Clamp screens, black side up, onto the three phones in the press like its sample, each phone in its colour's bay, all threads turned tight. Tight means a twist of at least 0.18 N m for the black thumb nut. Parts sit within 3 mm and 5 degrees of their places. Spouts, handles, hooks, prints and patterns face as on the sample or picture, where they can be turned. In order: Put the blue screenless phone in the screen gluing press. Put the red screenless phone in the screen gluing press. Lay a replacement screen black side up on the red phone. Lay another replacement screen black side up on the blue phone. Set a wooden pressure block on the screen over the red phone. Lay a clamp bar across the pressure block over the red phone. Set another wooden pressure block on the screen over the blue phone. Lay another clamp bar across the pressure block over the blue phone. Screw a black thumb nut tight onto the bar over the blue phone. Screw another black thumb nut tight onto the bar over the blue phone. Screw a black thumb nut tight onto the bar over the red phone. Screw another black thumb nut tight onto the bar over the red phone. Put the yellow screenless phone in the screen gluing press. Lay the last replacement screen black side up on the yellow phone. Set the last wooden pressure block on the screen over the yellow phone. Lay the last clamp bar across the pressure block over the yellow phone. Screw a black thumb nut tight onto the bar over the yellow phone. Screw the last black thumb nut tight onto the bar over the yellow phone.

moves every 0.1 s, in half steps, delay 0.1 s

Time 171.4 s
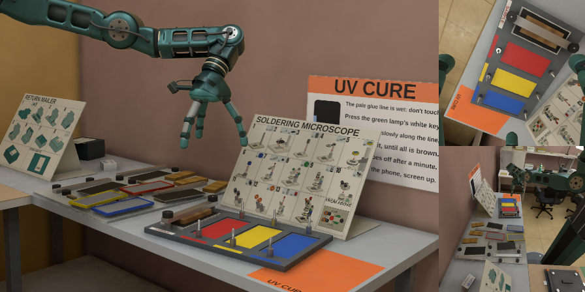C510 R497553571500600500565500576148t500416653i573542653m427542653e443490590

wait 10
R506502502501500496500t500506500i495497500m505497500
R513502502500498490500t500512500i490494500m510494500
R521504505500496483500i490494500m510494500
R530504509499492477500t500509500i491495500m509495500
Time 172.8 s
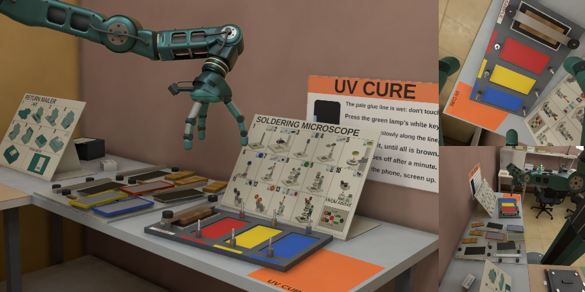C510 R499554571505600500564497577135t500424653i565538653m435538653e442493590

R534504517499488470500t500506500i492496500m508496500
R535500523498482464500t500505500i497498500m503498500
R528494533496474460500t500505500i497498500m503498500
R521486542495468459500t500502501i490494501m510494501
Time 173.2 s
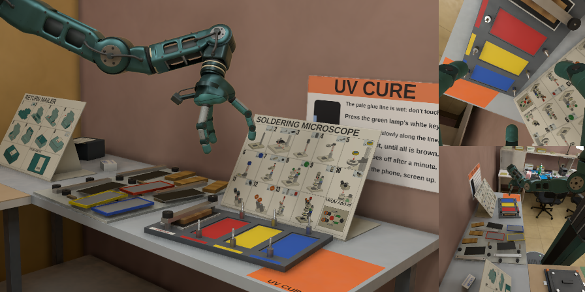C510 R508554576530595501551483584117t500433653i558533653m442533653e435510593

R508482555493464461500t500497500i499499500m501499500
R494480564491462464500t500500499i500500499m500500499
R473484576488458469500t500512499i488493499m512493499
R455492584489454475500t500503499i502501499m498501499
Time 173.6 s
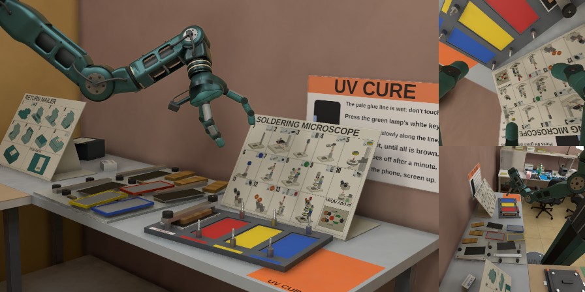C510 R507550589552585507521480596108t500436653i553531653m447531653e422527600

R433506590487452484500
R416522590487454494500t500495500
R405540582488458504500
R403552571487462511500
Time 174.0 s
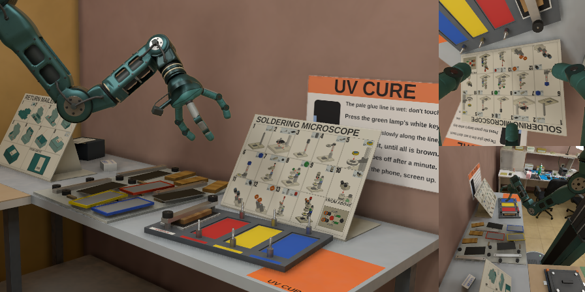C510 R493553606554583516491487599112t500435652i555532652m445532652e409538604

R400562561486464517500
R400570554485462521500
R400576544482462522500
R400580537481460523500
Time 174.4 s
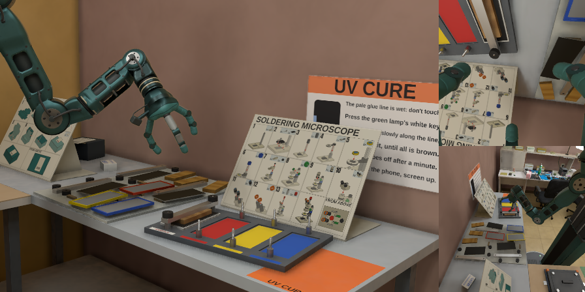C510 R472566618539590519466495594113t500435652i556532652m444532652e392547607

R401584528480460525500
R403586519479460527500
R413580509477464525500
R423572502480468525500
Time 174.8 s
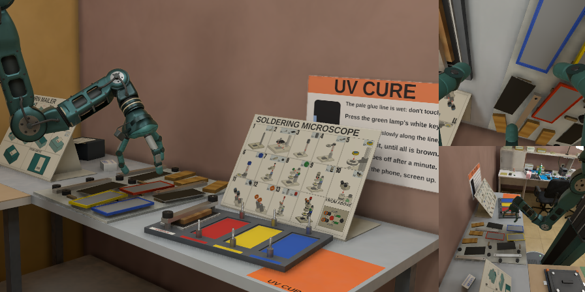C510 R449586623515598510439501579113t500435652i556532652m444532652e374552604

R438558498482476522500
R452546495486482517500
R466532496491486513500
R478520497494490508500
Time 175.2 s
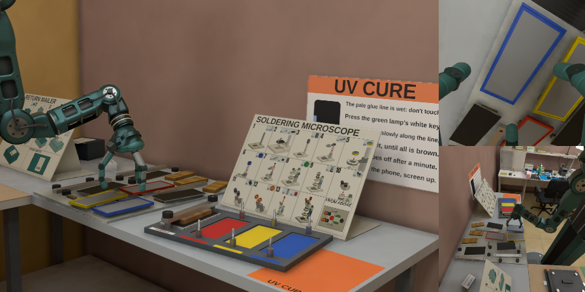C510 R438596622502600501428501569113t500435652i556532652m444532652e368553602

R487510498
R496504499
hold
hold
hold
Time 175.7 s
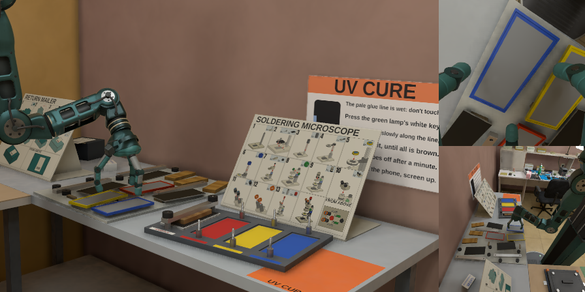C510 R436597622500600500426500567113t500435652i556532652m444532652e367553601

R496504499
R490510497
R488524496
R490536497500502500500
R492544497
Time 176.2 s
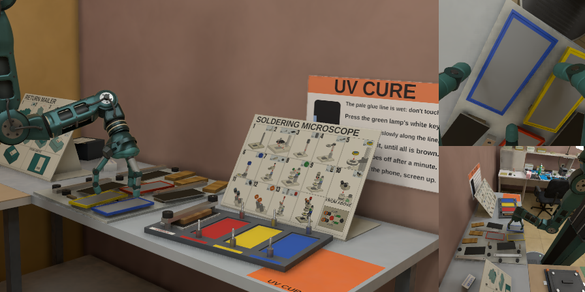C510 R434601621500600500426500568113t500435652i556532652m444532652e365553600

R497544500
R500534500
R500522500
hold
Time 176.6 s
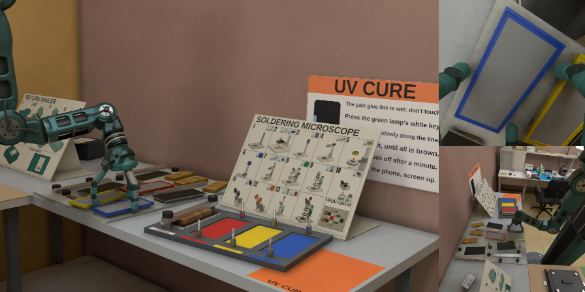C510 R434608621500600500427500568113t500435652i556532652m444532652e364553599

R500504500
hold
Rt500509500i494497500m506497500
Rt500514500i490494500m510494500
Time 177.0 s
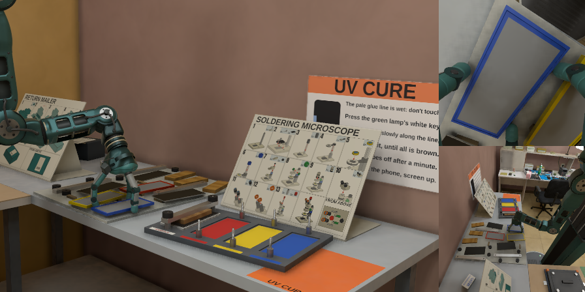C510 R434610621500600500427500568113t500435652i556532652m444532652e364553599

Rt500513500i489494500m511494500
Rt500496500i489494500m500500501
Rt500496500i499499500m501499500
Rt500503500i494497500m508495500
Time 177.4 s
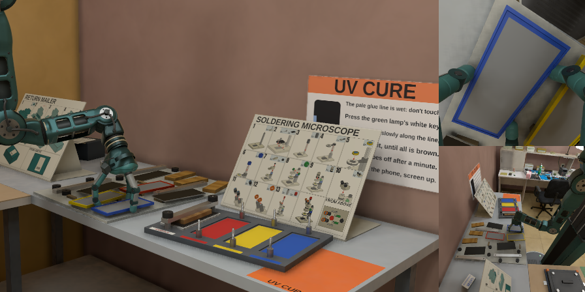C510 R434609621500600500427500568100t500439653i548528652m449529653e364553599

Rt500513500i491495500m516491499
Rt500515499i483490498m519489498
Rm515491498
Rt500521499i483490497m515491498
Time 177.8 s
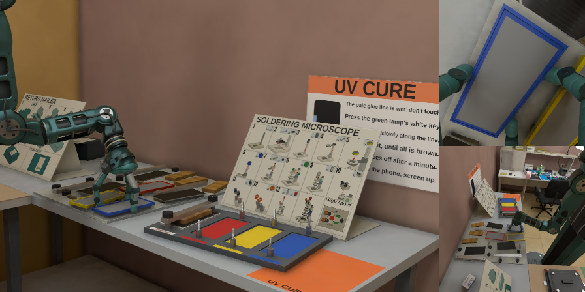C510 R434609621500600500427500568092t500439653i544526652m456525652e364553599

Rt500520499i487492498m512493498
Ri488492498m511492498
Ri489491498m511492498
R500494500i489491498m511492498
R500484500i489490498m510491498
R500470500500496500500i490490498m510491498
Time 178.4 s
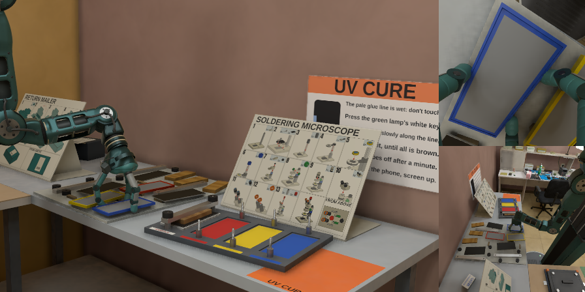C510 R434608621500600500427500568088t500438652i541524652m459524652e364553599

R502458501500490500500i490489498m510491498
R505448506500480500500i490489498m510490498
R512440514500472500500i490488498m509490498
R524440525500466500500i491488498m509489498
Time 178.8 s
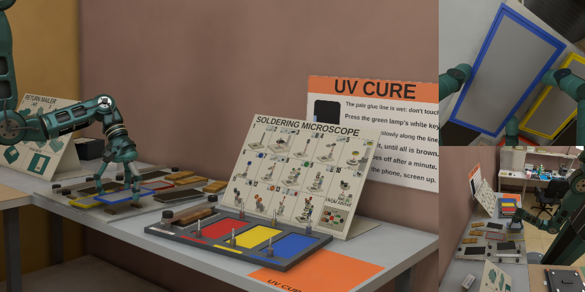C510 R435598622500600500419500558088t500438652i541524652m459524652e365553600

R536450536500462500500i491487498m509489498
R545464544500462500500i491487498m508489498
R551478549500462500500i492487498m508489498
R553490553500462500500i492487498m508489498
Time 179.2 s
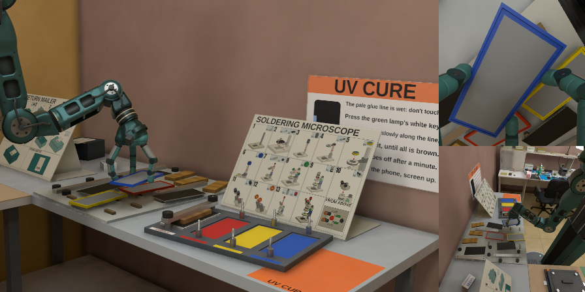C510 R444590631500600500406500534088t500438652i541524652m459524652e373552605

R553496553500462500500i492486498m507489498
R553498553501462498500i492486498m507489498
R552498552501464498500i493486498m507489498
R545498547501468498500i493486497m506488498
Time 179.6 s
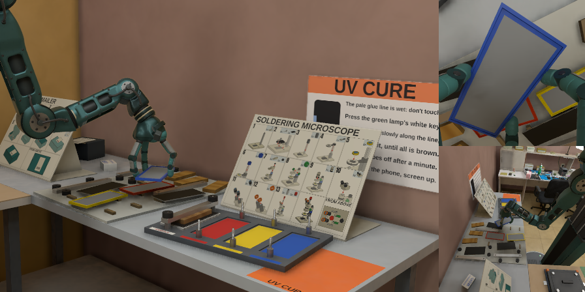C510 R453590640500600500401500511089t500438652i541524652m458524652e380550609

R538498539501472498500i493486498m506488498
R529498528501480498500i493486498m506488498
R520498519502486501500i493486498m506488498
R512498511502492501500i493487498m506487498
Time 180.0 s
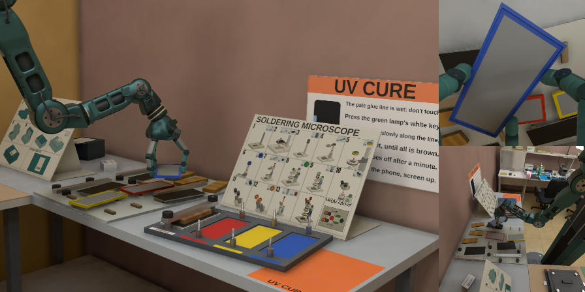C510 R461590648500600500400500493089t500438652i541524652m458524652e388547613

Ri493487498m505487498
R500498500501500498500i493487498m505487499
Ri493487498m505487499
Ri493487498m505487499
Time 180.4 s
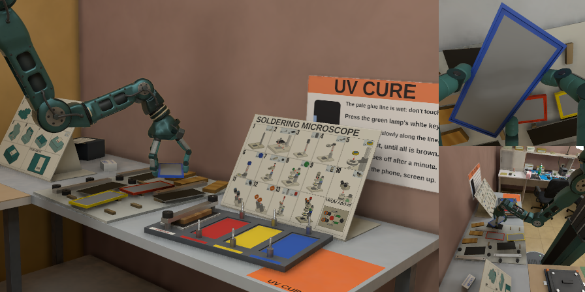C510 R462590649500600500400500490089t500438652i541524652m458524652e389547614

Ri493487498m505487498 B499500503
Ri493487498m505487498 B497500512
Ri493487498m505487498 B493500526
R497498500i493487498m505487499 B488500541
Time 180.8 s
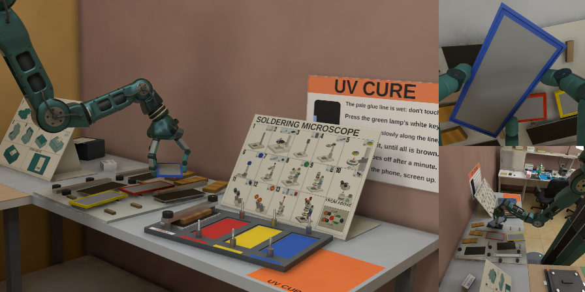C510 R460590651500600500401500488089t500438652i541524652m458524652e388547614

R496498502i493487498m505487499 B485499553
Ri493487498m505487499 B482499564
Ri493487498m505487499 B480499571
R499498501i493487498m505487498 B478499576
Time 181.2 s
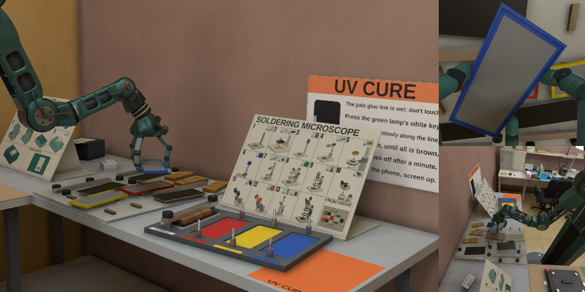C510 R444590663500600500404500473089t500438652i541524652m458524652e380547615

Ri493487498m505487498 B478498579
Ri493487498m505487498 B478498579
R500498500500498500500i493487498m505487499 B478498576
Ri493487498m505487499 B480499570
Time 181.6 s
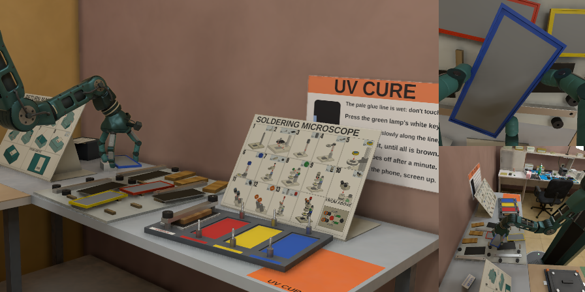C510 R418590675500600500412500452089t500438652i541524652m458524652e367547614

R502500499i493487498m505487499 B482499563
Ri493487498m505487499 B485499554
Ri493487498m505487499 B488499542
R502498499i493487498m505487499 B492499528
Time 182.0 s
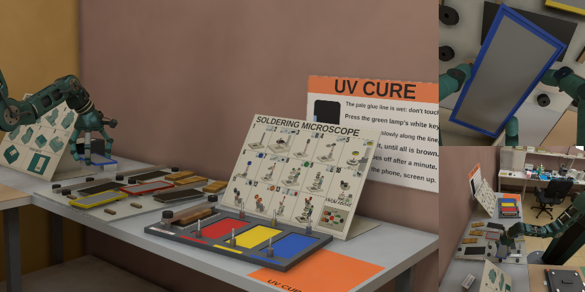C510 R395590680500600500423500436089t500438652i541524652m458524652e354547610

Ri493487498m505487499 B496500513
R504500501500502500500i493487498m505487498 B499500500
Ri493487498m505487498 B500500487
R503500501i492487498m505487498 B500500475
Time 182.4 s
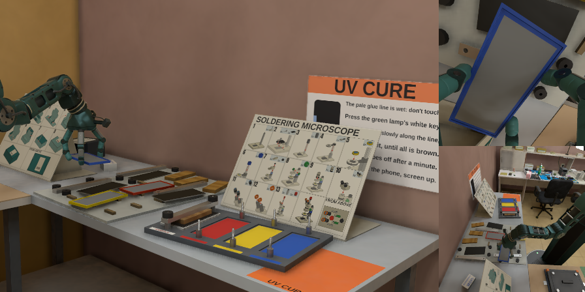C510 R393590679500600500424500435089t500438652i541524652m458524652e353547609

Ri492487498m505487499 B500500464
R501498497i492487498m505487499 B500500454
Ri492487498m505487499 B500500444
Ri492487498m505487499 B500500436
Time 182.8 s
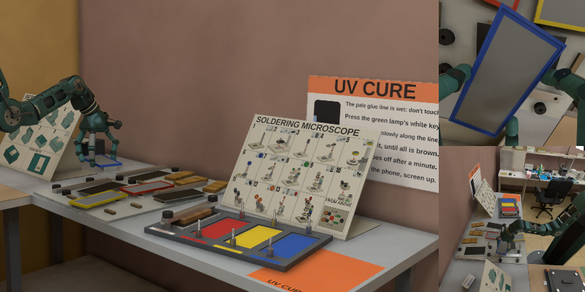C510 R409590671500600500416500446089t500438652i541524652m458524652e360547607

R502500499i492487498m505487499 B500500430
Ri492487498m505487499 B500500424
R501498497i492487498m505487498 B500500420
Ri492487498m505487498 B500500417
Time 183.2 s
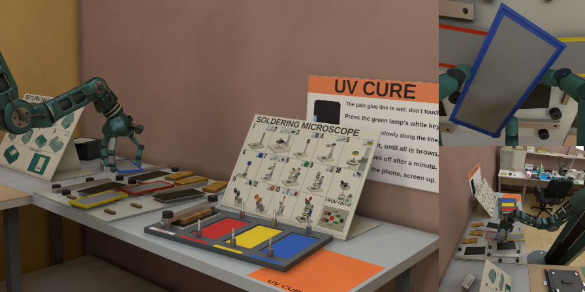C510 R428590656500600500408500462089t500438652i541524652m458524652e367547603

Ri492487498m505487498 B500500417
Ri492487498m505487499 B500500417
Ri492487498m505487499 B500500421
Ri492487498m505487499 B500500424
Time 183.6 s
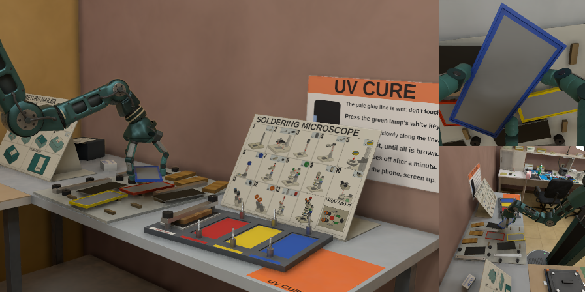C510 R451590629500600500401500488089t500438652i541524652m458524652e379547592

Ri492487498m505487499 B500500431
Rt501520499i492487498m505487499 B500500438
Rt501520499i492487498m505487499 B500500447
R499498502t501520499i492487498m505487499 B500500456
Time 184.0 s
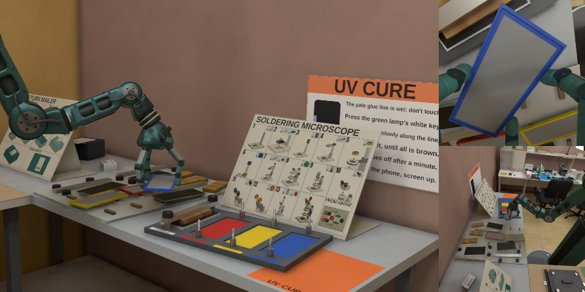C510 R461590607500600500400500506089t500438652i541524652m458524652e384547584

Rt501520499i492487498m505487498 B500500467
Rt501520499i492487498m505487498 B500500478
R499498502t501520499i492487498m505487498 B500500489
R498500504t501520499i492487498m504487499 B505500492
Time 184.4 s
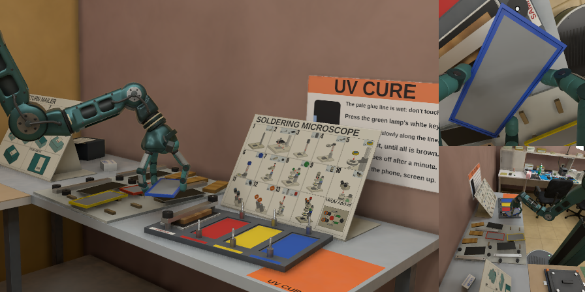C510 R464590598500600500401500513089t500438652i541524652m458524652e386547581

Rt501520499i492487498m504487499 B515500485
R501500503t501520499i492487498m504487499 B528499471
R508502501t501520499i492487498m505487499 B541498457
Rt501520499i492487498m505487499 B551497446
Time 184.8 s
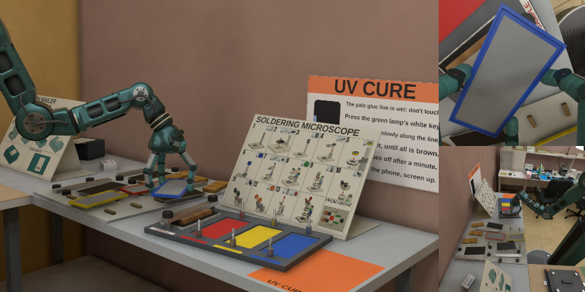C510 R472589595500600500402500519089t500438652i541524652m458524652e391547582

Rt501520499i492487498m504487499 B559497439
Rt501520499i492487498m504487499 B564496433
Rt501520499i492487498m504487499 B567496429
Rt501520499i492487498m504487499 B566495429
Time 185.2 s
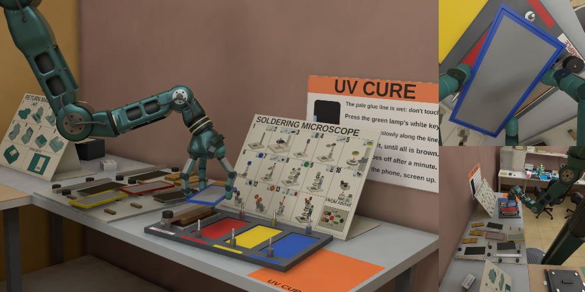C510 R499590583500600500407500537089t500438652i541524652m458524652e414547585

Rt501520499i492487498m504487499 B563496433
Rt501520499i492487498m504487499 B557496440
R498498498t501520499i492487498m504487499 B549497450
Rt501520499i492487498m504487499 B538498460
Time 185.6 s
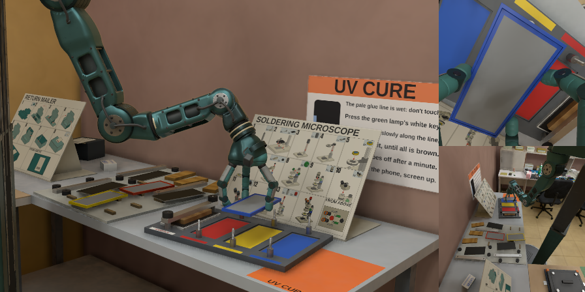C510 R524590564499600500416499555089t500438652i541524652m458524652e445547582

Rt501520499i492487498m504487499 B526499474
R494496501t501520499i492487498m504487499 B513499487
R494496503t501520499i492487498m504487499
R494496505t501520499i492487498m504487499
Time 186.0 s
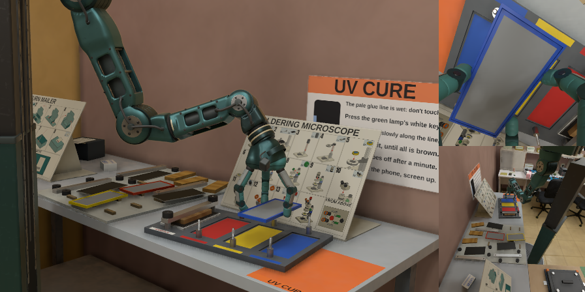C510 R530590558499600500419499559089t500438652i541524652m458524652e452547581

R496496502t501520499i492487498m504487499
Rt501520499i492487498m504487499
Rt501520499i492487498m504487499
Rt501520499i492487498m504487499
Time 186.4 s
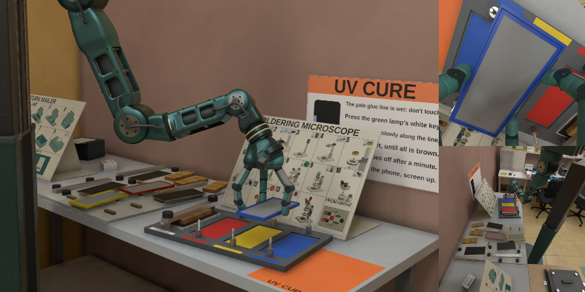C510 R529590559500600500419500559089t500438652i541524652m458524652e452547581

Rt501520499i492487498m504487499
Rt501520499i492487498m504487499
Rt501520499i492487498m504487499
Rt501520499i492487498m504487499
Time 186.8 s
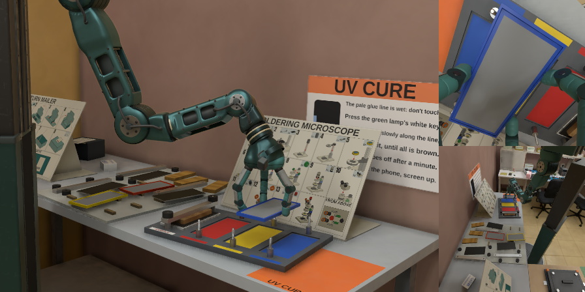C510 R529590558500600500419500559089t500438652i541524652m458524652e452547581

R504500500t501520499i491487498m504487499
R512500497t501520499i491487498m504487499
R521498494500498500500t501520499i491487498m504487499
R537500490t501520499i491487498m504487499
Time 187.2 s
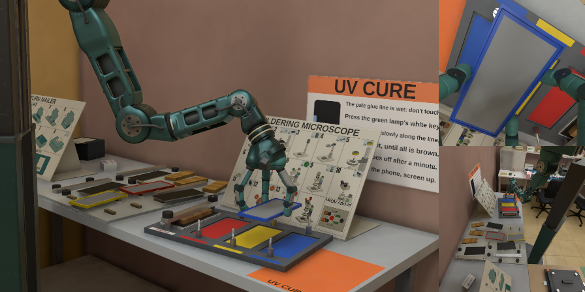C510 R532590558500600500419500559089t500438652i541524652m458524652e454546580

R549504489500498500500t501520499i491487498m504487499
R555508486500498498500t501520499i491487498m504487499
R549514489498496498500t501520499i491487498m504487499
R535514492t501520499i491487498m504487499
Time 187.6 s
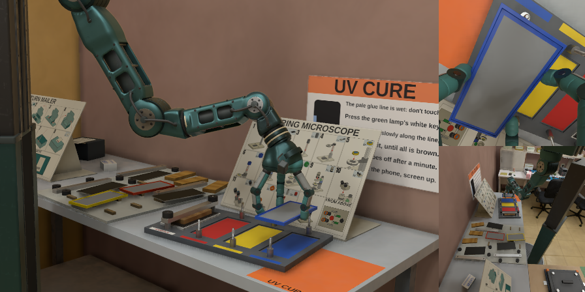C510 R541591555500600500418500558089t500438652i541524652m458524652e461542579

R520512496t501520499i491487498m504487499
Rt501520499i491487498m504487499
Rt501520499i491487498m504487499
Rt501520499i491487498m504487499
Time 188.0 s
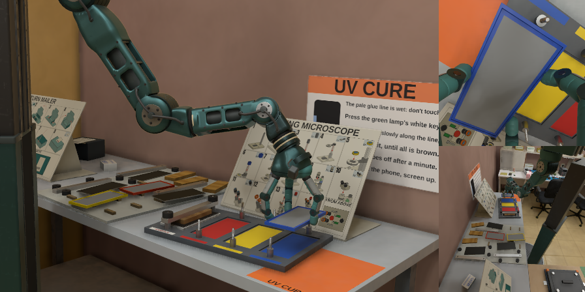C510 R545594555500600500418500557089t500438652i541524652m458524652e466540578

R500500500t501520499i491487498m504487499
Rt501520499i491487498m504487499
Rt501520499i491487498m504487499
R498498502t501520499i491487498m504487499
R491502507t501520499i491487498m504487499
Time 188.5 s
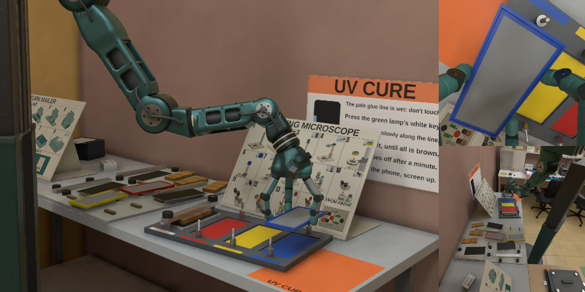C510 R545594555500600500418500557089t500438652i541524652m458524652e465540578

R485510510502500500500t501520499i491487498m504487499
R483528512t501520499i491487498m504487499
R487544509t501520499i491487498m504487499
R492554505t501520499i491487498m504487499
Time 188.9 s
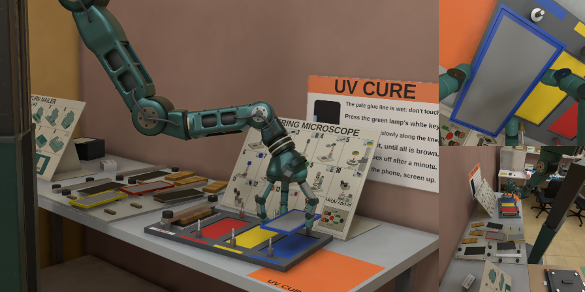C510 R542599557500600500418500557089t500438652i541524652m458524652e462542579

R498550502500500498500t501520499i491487498m504487499
R500538500t501520499i491487498m504487499
R498526500t501513500i494492499m504494499
Rt500503500i499498500m501498500
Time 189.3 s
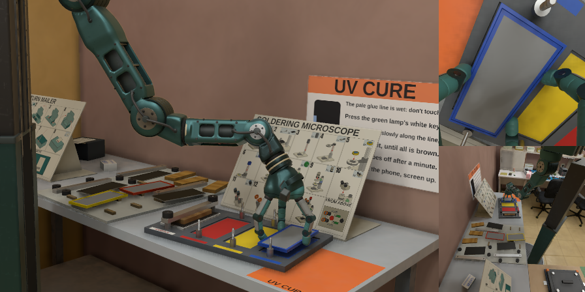C510 R542607557501600500418500557089t500438652i541524652m458524652e462542579

R500502500t500499500i501500500m499500500
Rt500499500i501501500m499501500
Rt500499500i502501500m498501500
R500500500t500499500i503502500m497502500
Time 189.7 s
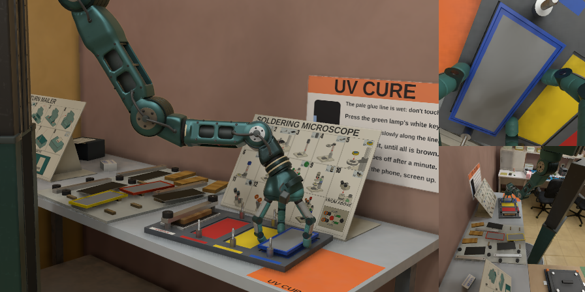C510 R542608557501600500418501557092t500435652i542524652m457525652e462542579

Rt500495500i510506500m491505500
Rt500496500i514508500m489506500
Rt500499500i514508500
Rt500503501i511506500
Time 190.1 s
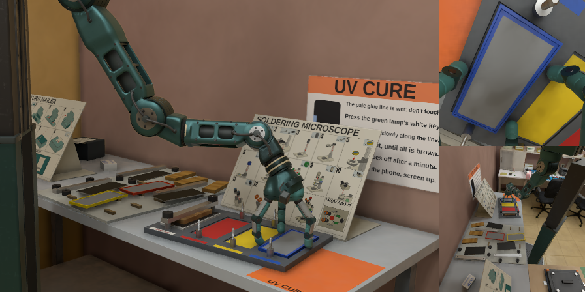C510 R542608557501600500418501557109t500431652i552530652m448530652e462542579

Rt500505500i505503500
Rt500504500i499499500
R502500500i496498500
R508500495500500502500
R513498493i497498500
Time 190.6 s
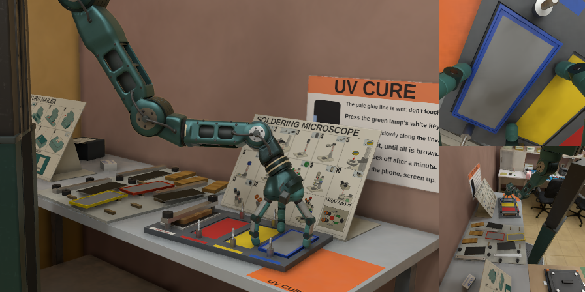C510 R542608557501600500418500557112t500436652i557533652m445531652e463541579

R511498493500500502500
R505500493
R501500494
R502500496
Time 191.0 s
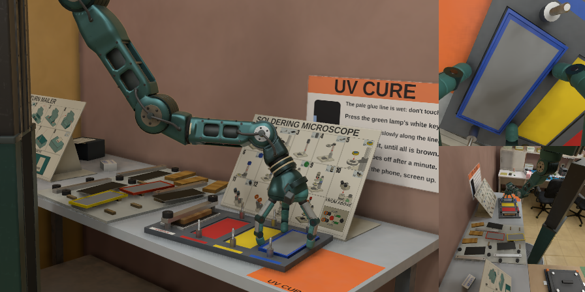C510 R543608556499600501418499557110t500436652i555532652m445532652e465540578

R502500498
R502500498
hold
hold
